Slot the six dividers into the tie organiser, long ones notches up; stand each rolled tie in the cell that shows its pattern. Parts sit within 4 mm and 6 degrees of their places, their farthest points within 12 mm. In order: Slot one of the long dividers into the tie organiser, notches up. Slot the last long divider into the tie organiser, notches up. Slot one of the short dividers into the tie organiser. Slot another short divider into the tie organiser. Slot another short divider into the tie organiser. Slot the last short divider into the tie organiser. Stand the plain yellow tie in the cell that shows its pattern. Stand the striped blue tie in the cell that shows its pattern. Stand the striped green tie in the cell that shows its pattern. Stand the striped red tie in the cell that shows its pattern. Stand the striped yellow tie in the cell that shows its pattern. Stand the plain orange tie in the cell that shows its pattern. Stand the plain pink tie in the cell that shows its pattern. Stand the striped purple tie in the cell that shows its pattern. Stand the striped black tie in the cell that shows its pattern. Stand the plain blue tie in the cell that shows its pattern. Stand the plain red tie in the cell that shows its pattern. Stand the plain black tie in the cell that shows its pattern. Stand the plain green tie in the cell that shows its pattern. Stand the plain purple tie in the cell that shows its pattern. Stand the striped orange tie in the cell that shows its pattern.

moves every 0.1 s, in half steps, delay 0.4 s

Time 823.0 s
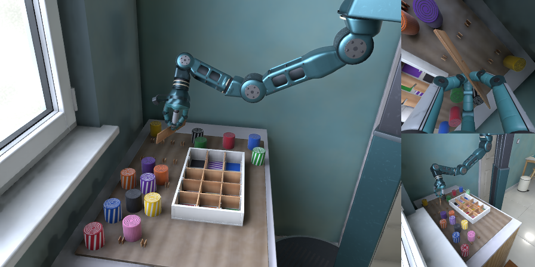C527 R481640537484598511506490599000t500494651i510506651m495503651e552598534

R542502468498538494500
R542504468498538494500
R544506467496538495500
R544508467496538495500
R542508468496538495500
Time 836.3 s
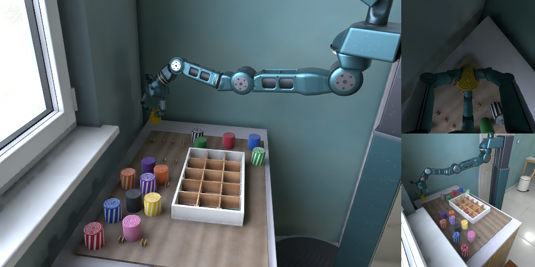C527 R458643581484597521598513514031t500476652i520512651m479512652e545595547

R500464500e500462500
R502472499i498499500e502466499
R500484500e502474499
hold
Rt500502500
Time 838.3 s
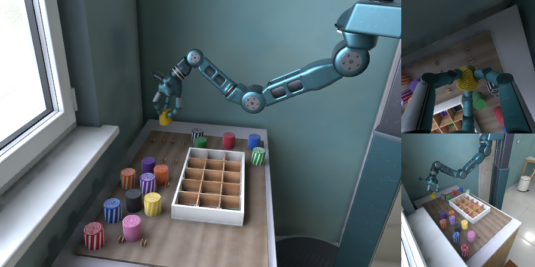C527 R472632552477596513585514551029t500477652i520511652m481511652e555612537

R546512407497462499500
R546510407499462498500
R546510407499462498500
R548510407499462498500
R548512407500462500500
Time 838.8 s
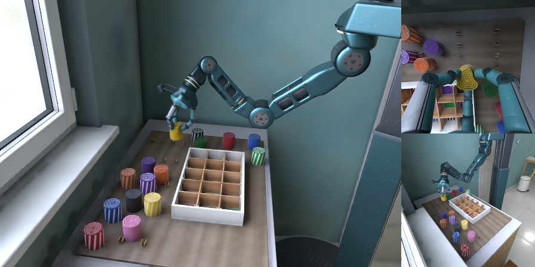C527 R485635527474596504562513577030t500477653i520512652m480511652e562622528

R548510407498462501500m501499500
R546512407497462499500
R546510407499462498500
R546512407499462498500
R545510412500464500500
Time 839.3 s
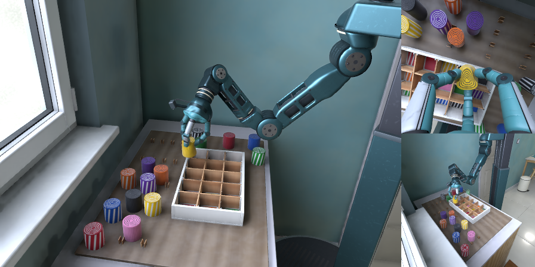C527 R497638502474597496532513594030t500477653i520512653m480511652e567628519

R541508419500468500500
R532506437499474498500
R521504460497484499500
R508502480497492499500
hold
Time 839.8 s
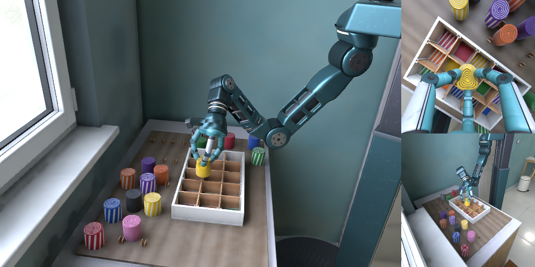C527 R509641478477597487499513599030t500477653i520512653m480512653e571632509

hold
R501500502500500500500
hold
hold
R497508499
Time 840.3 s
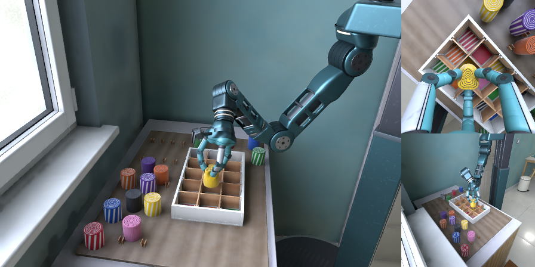C527 R514642468480597484486514598030t500477653i520512653m480512653e572632505

R497520497
R497538497
R500550500
R501554502
R501548502
R500536500
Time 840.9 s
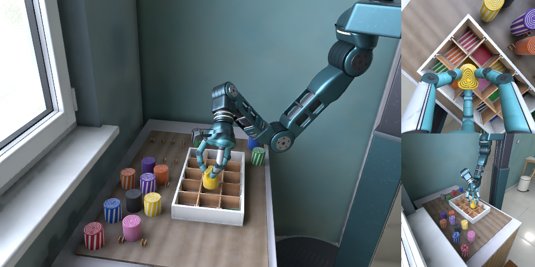C527 R514644468480597484486514598030t500477653i520512653m480512653e573633505

R500522500
R500512500
hold
hold
R500498500t500499500i501500500m499501500
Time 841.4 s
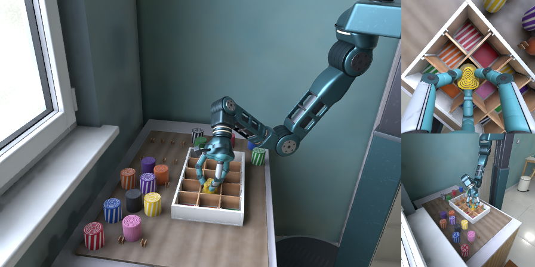C527 R514656468480597484486514598030t500477653i520512653m480512653e578636506

R500496500t500490501i509505501m491505501
R499492498t500480500i517510500m483510500
R500488500t500479500i518510500m482511500
R500478500t500484499i514508499m483510499
R501468504t500494499i506504499m485509499
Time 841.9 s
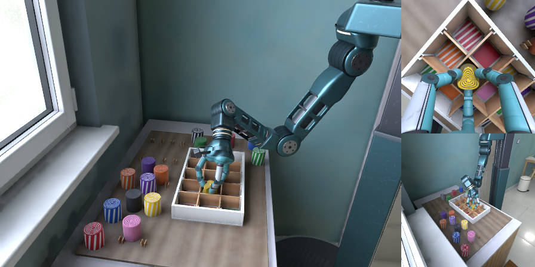C527 R514658468480597484486513598030t500477653i521512653m480512653e579637506

R499446515502506499500m488507499
R493428532501514497500m493504500
R486438553503526495500m501499500
R480460569504534494500m504498501
R478478576504538492500
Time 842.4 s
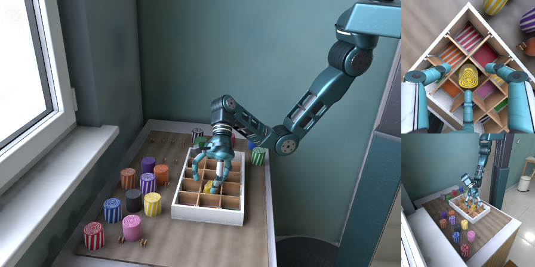C527 R514653467480597484486514598075t500453652i540523652m462522652e577636506

R479486578504538492500
R481492578504538492500m501499500
R481494578504538492500
R479498578504538492500
R479500578502536493500
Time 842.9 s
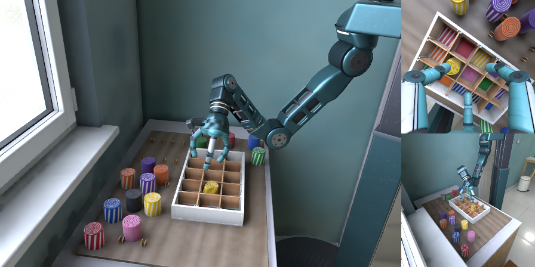C527 R510640482481598491510511599078t500453652i540523652m458524652e570631510

R479502578501536491500
R479502578499538492500
R479504578500538494500
R481506578500538494500
R479504578499538492500
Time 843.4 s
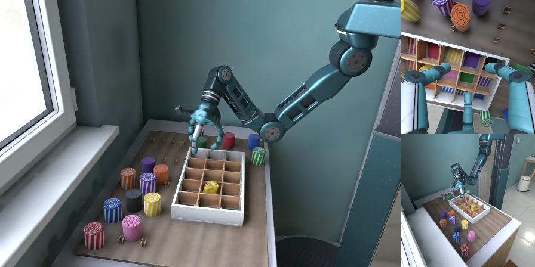C527 R505639503487599499543507590078t500453652i540523652m459524652e567629518

R479504578499536492500
R480504576499536492500
R482504569498532494500
R487502550499524496500
R492502534499516498500
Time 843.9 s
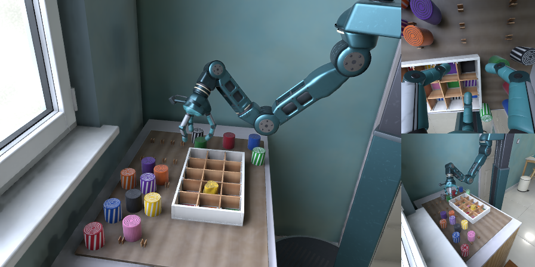C527 R500640524494600501571503570078t500453652i540523652m459524652e565626526

R497502516
hold
hold
B500500499
B496500493
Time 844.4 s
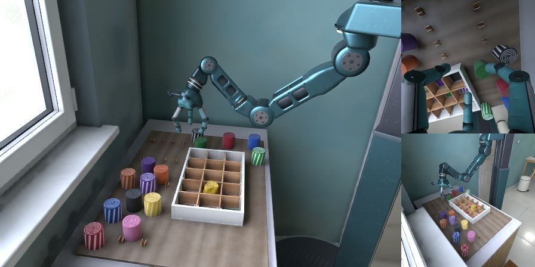C527 R496641539500600500587500550078t500453652i540523652m459524652e562622533

B488500483
R502498499 B479501469
B471501457
R506494500 B464502447
R503498501500502500500 B458502438
R501500502 B454503430
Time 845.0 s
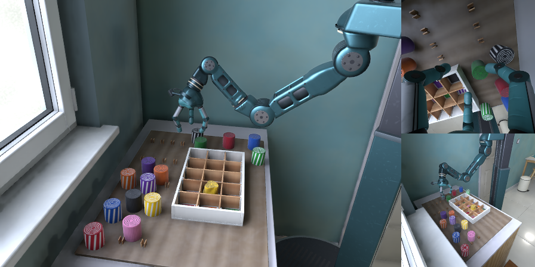C527 R497642542500600500588500547078t500453652i540523652m459524652e565622533

B450503425
R502498499 B448504422
B447504421
B448504422
B449504426
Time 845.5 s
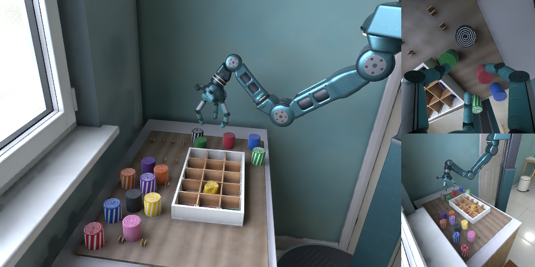C527 R522641556500600500596500528078t500453652i540523652m459524652e586622534

B453503431
B458503440
B465502449
B472502459
R496502501 B480501471
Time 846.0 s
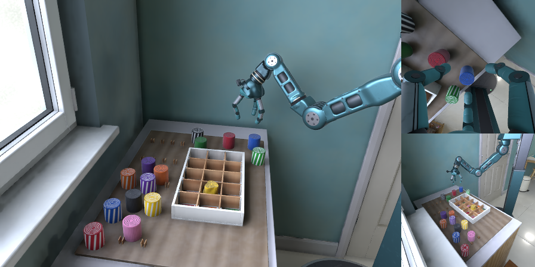C527 R561641566500600500600500499078t500453652i540523652m459524652e616622528

B488501483
R496502499500498500500 B495501496
B493501509
B485500524
B475500541
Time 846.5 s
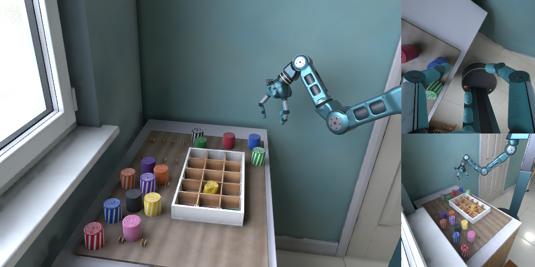C527 R586641566500600500598500482078t500453652i540523652m459524652e633622519

R499494490 B466499556
B459498567
R498498494 B455497576
B453497579
R500500500 B452496580
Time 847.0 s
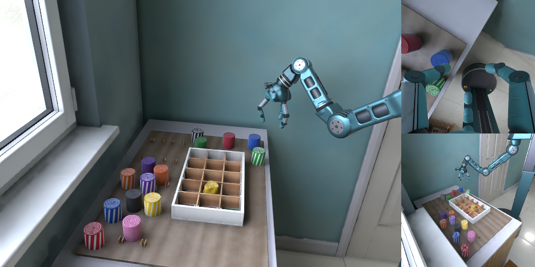C527 R581642556500600499599500487078t500453652i540523652m459524652e631622510

B453496578
B456497572
R501500502 B461497562
B468498551
R500502506 B477498538
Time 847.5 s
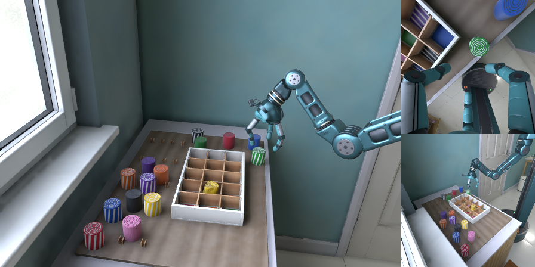C527 R563641506500600500599500513078t500453652i540523652m459524652e622622475

B487499521
R500502506
hold
R500502506
hold
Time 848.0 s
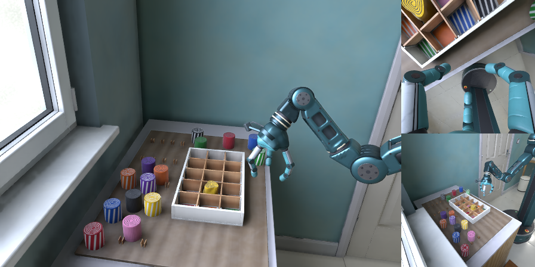C527 R558641464500600501594500533078t500453652i540523652m459524652e622622446

hold
hold
hold
hold
B501500502
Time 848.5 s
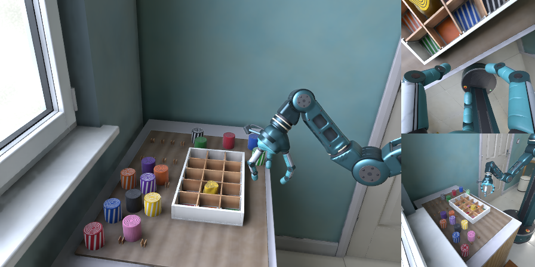C527 R558641462500600500594500534078t500453652i540523652m459524652e623622445

B507500509
B516500521
B526501536
R494504502 B535502549
B543502559
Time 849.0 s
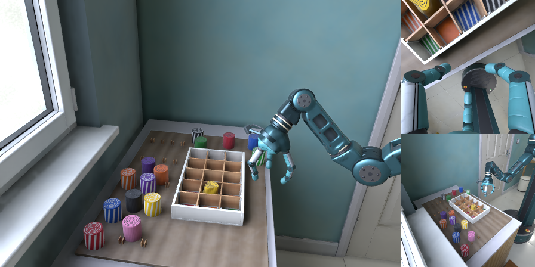C527 R558641462500600500594500534078t500453652i540523652m459524652e623622445

B549503565
B554504573
R499502498 B558504578
R497502499 B560505579
R497502499 B560505580
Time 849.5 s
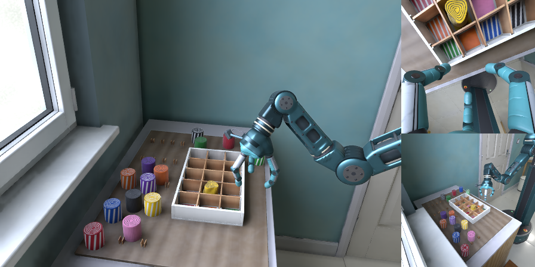C527 R541641454500600500589500546078t500453652i540523652m459524652e607622445

B558505578
B555504572
B551504566
B545503558
B537503549
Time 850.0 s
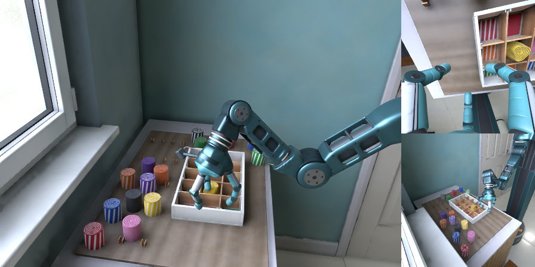C527 R510641429500600500572500569078t500453652i540523652m459524652e576622440

R503498501 B529502537
B520502525
B510501511
R503498503
hold
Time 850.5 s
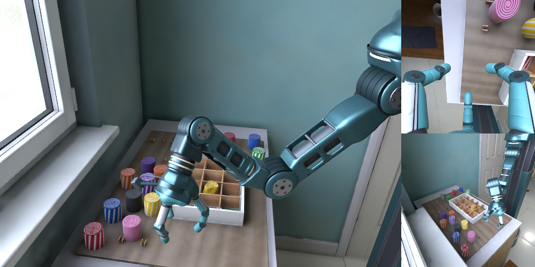C527 R489641402500600500554500584078t500453652i540523652m459524652e552622428

R503498501
hold
hold
hold
hold
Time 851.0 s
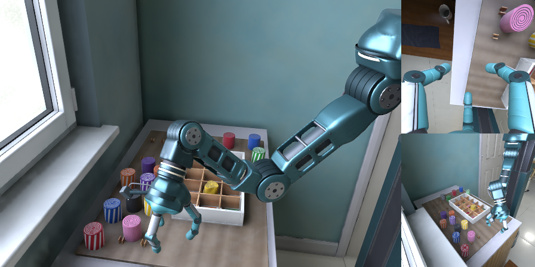C527 R486641398500600500550500586078t500453652i540523652m459524652e547622426

R499500503 B500500500
R489502512501506502500
R476504524501512502500
R456508546499520504500
R439512566500528506500
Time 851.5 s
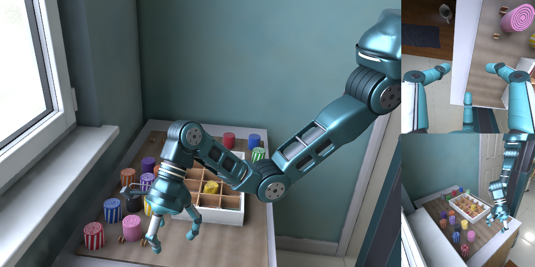C527 R486641397500600500550500587078t500453652i540523652m459524652e547622426

R428516578501534508500
R423518581503538510500
R421518582503538510500
R421518582503538510500
R422520584505538509500
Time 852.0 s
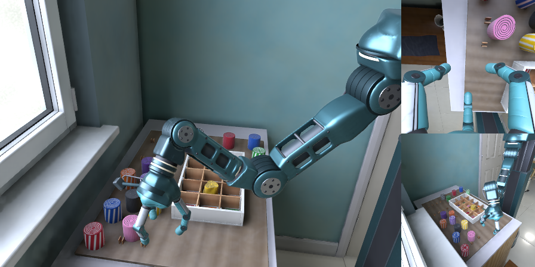C527 R478643406497600500561501579078t500453652i540523652m459524652e545621430

R421520582506536511500
R425518579506536511500
R431518573505534509500
R448512553504526507500
R467508534504516505500
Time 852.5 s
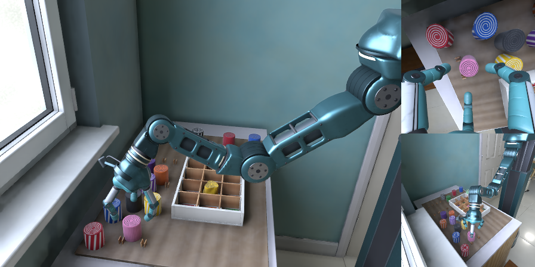C527 R457648428491600505584505554078t500453652i540523652m459524652e539614438

R484502516
R493500504501502502500
hold
hold
R497526499t500503500i498499500m502499500
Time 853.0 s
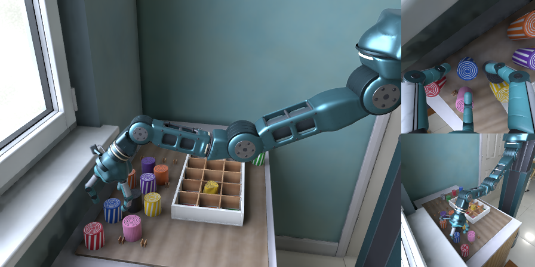C527 R442652444488599511595508531078t500453652i540523652m459524652e531602442

R497550499t500508500i493496500m507496500
R497542499t500512500i490494500m510494500
R497518499t500512500i490494500m510494500
Rt500512500i490494500m510494500
Rt500511500i490494500m510494500
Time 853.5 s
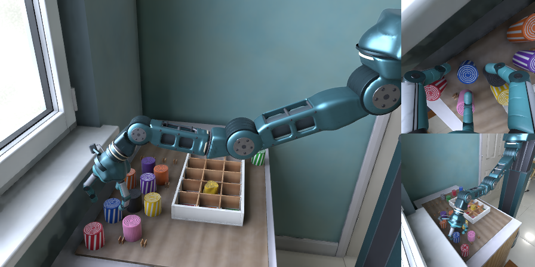C527 R441653445487598512595509530077t500454652i540523652m459524652e531600442

Rt500502500i498499500m503498500
Rt500503499i495497499m505497499
Rt500504499i495497498m505497498
hold
hold
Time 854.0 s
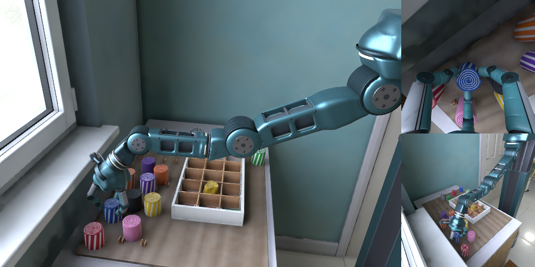C527 R440659445487598512595509530043t500472652i526515652m473516653e530599442

hold
R500498500m503498499
R500490500e500490500
R500474500e500474500
R500456500e500462500
R502446499e502460499
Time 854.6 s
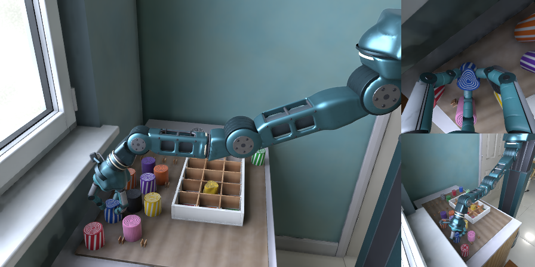C527 R440659445487598512595509530035t500475652i522513651m477513652e530600442

R502446499e502458499
R500454500i498499500e500456500
R500468500t500502500e500458500
Re500470500
Ri498499499m503498499
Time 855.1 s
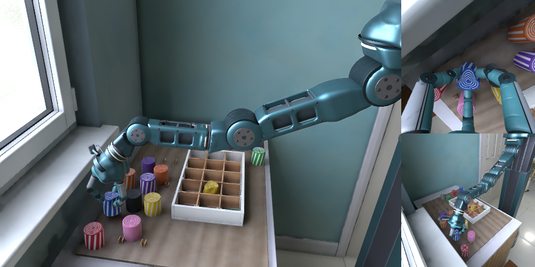C527 R440651445487598512595509530034t500475652i522513651m478513652e531593442

Rt500502499i497498499
R498498501
Rt500502499
R501496502
R507484502
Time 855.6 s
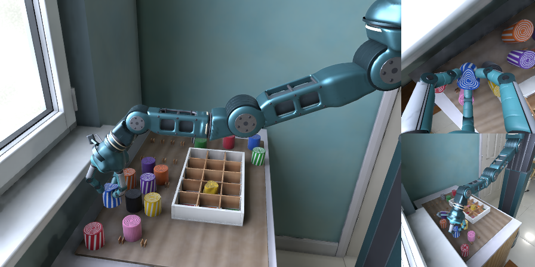C527 R441644445487598512595509530033t500476652i521512652m478513651e531584442

R516472505500502500500
R537470516
R559472525500504500500
R580478533500504500500
R596482538499506498500
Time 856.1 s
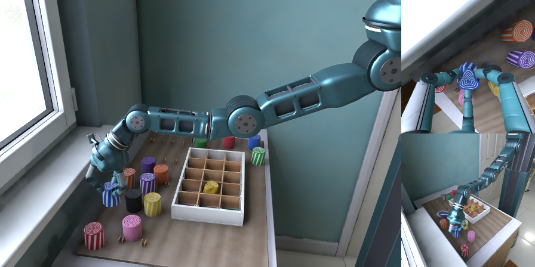C527 R441643445487598512595509530031t500477652i520512651m478512651e531586442

R606492543499506498500
R608496543499506498500
R608502543501506497500
R606504543501506497500
R607508545499506498500
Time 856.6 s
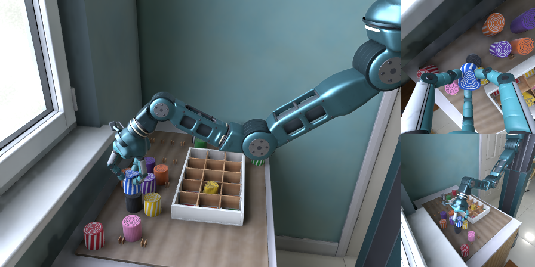C527 R457636452487598512596509527031t500477652i520512651m479512651e543605445

R609508545499506498500
R608510543
R606510543501504497500
R607512545501506497500
R606512543499506498500
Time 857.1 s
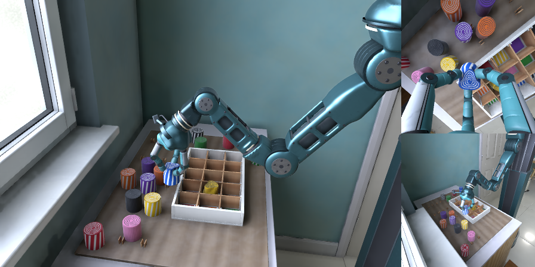C527 R486637463487598513597510522031t500477652i520512651m479512651e562621450

R604512542499506498500
R600512541499506498500
R583510534
R558506523500504500500
R531504513
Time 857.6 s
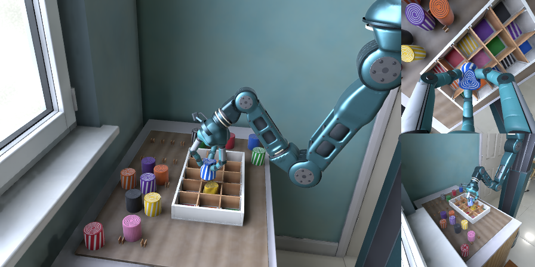C527 R514639474488598513598509517031t500477652i520512651m479512651e582630452

R513502506
R503502501501500497500
R498500501
hold
hold
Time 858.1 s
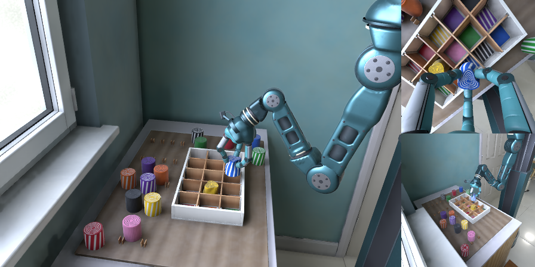C527 R533641482488598513599510513031t500477652i520512651m479512651e595633450

hold
R500508500
R499520503
R499538503
R498552501
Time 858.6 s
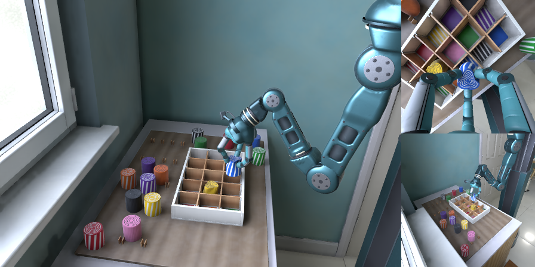C527 R533642482489598514599509513031t500477652i520512651m479512651e595633450

R500556500
R502550499
R502536499
R500522500
R498510501
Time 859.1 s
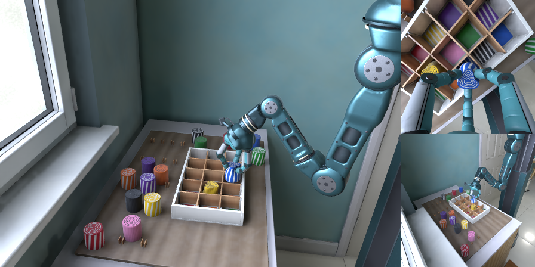C527 R533649482490599514599509513031t500477652i520512651m479512651e599634448

hold
Rm502499500
hold
Ri499499500
R500498500t500495501i504502501m496502501
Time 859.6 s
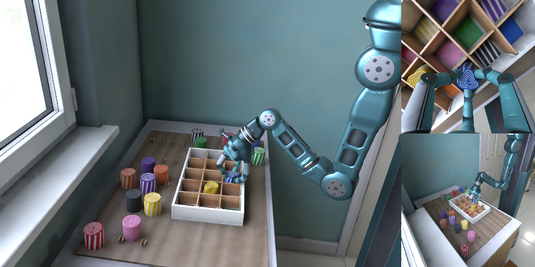C527 R533657483489598514599509513030t500477652i520512651m479512651e604635444

R500496500t500484501i513508501m487508501
R500492500t500478501i519511501m481511501
R502488499t500480500m481511500
R501480497t500490500m482511501
R504470499i504502500m483510501
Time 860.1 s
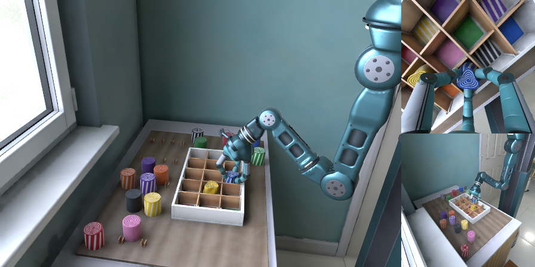C527 R533657482489598514599509513035t500474652i522513652m478513652e604635445

R513452515498504501500m486508500
R524442536497508499500m498501500
R540458565497514497500m504497500
R552486584497518497500m506496500
R561506592495522497500
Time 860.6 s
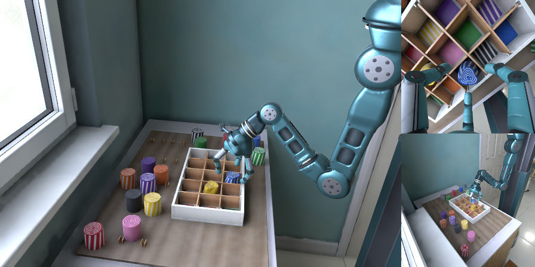C527 R533652483489598514599509513080t500453653i540523653m456526653e602634446

R561514592495522497500
R560520590497520497500
R558524588497520497500
R557526585497520497500
R550524578497518497500
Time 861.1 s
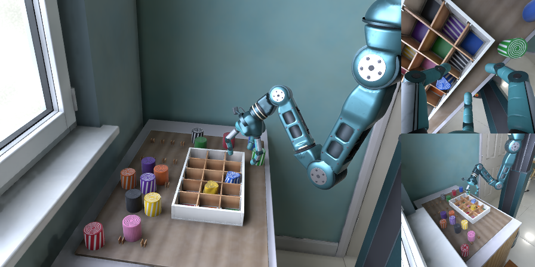C527 R546646502493599511600508498078t500453653i540523653m459524652e598633454

R537518557497514499500
R524510536499508498500
R511506515
hold
R500500500
